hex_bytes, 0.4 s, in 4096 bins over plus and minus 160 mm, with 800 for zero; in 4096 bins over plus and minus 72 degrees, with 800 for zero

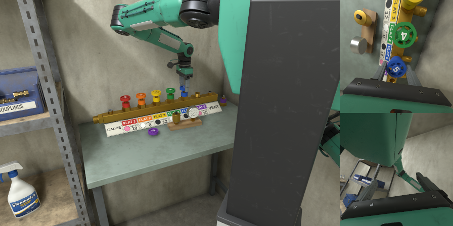R 326 277 664, -75 -60 28, 58 -41 70, 110. L 68 457 1214, 0 100 0, -40 0 92, 53. Base. Camera 609, -1 45 89, 100 2 0

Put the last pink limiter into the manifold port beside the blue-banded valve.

8008008008008008000007FC7FF7D37FE7FA8006A7800800800
